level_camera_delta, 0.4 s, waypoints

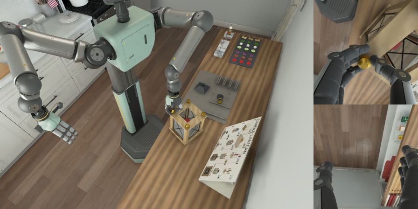R -505 765 431, 0 100 0, 94 -1 -33, 126, tips 0 -75 145, 23 74 147, 0 74 147, -23 74 147. L 48 968 682, 0 100 0, 97 0 -24, 17, tips 0 16 144, 23 -2 144, 0 -19 147, -23 -10 146. Base. Camera 1188, -5 80 60, 100 6 0

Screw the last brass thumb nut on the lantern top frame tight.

R500500500i500500500m500500500r500500500 L504500495501608499486t500493497i500500500m500508498r500506498 B500500500
